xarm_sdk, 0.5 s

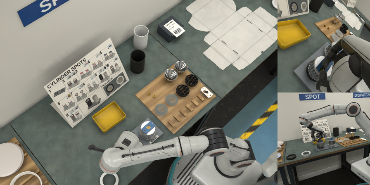R 503 354 87, 0 0 -100, 18 -98 1, 3, tips 24 49 154, 26 82 157, 9 64 88, -14 60 79, -31 59 72. Base. Camera 214 678 1566, 26 -36 -89, -76 -65 4
arm.set_servo_cartesian([503.4, 354.0, 86.6, 179.7, -0.2, 10.4])
arm.set_gripper_position(17)
arm.move_thumb(24.2, 49.1, 153.9)
arm.move_index(25.8, 82.2, 156.7)
arm.move_middle(9.4, 64.0, 88.5)
arm.move_ring(-14.1, 59.6, 79.4)
arm.move_little(-31.2, 59.5, 71.8)
base.move(0.0, 0.0, 0.0)

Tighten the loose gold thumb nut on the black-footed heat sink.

arm.set_servo_cartesian([503.5, 354.0, 86.7, 179.7, -0.2, 10.5])
arm.set_gripper_position(41)
arm.move_thumb(24.2, 46.6, 154.9)
arm.move_index(24.8, 88.1, 156.3)
arm.move_middle(8.8, 61.9, 104.1)
arm.move_ring(-14.0, 57.1, 90.8)
arm.move_little(-30.0, 56.1, 80.3)
